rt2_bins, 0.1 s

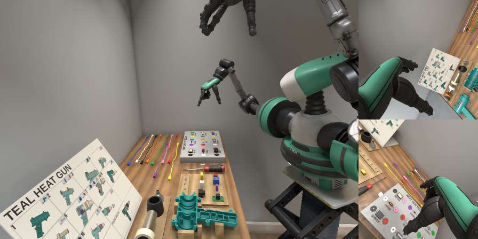R 341 -399 303, 0 0 -100, 100 0 0, 72, tips 15 -12 123, 15 106 124, 6 44 75, -10 40 66, -22 39 60. L 477 134 598, 33 20 -92, -73 68 -12, 96, tips 15 12 123, 21 -106 124, 4 -106 125, -13 -107 122, -28 -104 102. Base. Camera 717 664 536, -19 -94 -27, -98 21 -5

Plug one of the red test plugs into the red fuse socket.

0 130 128 127 129 129 128 65 128 128 128 128 128 128 128 128 128 128 128 128 128 128 128 128 128 128 128 128 128 0 128 128 128 128 128 128 128 128 128 128 128 128 128 128 128 128 128 128
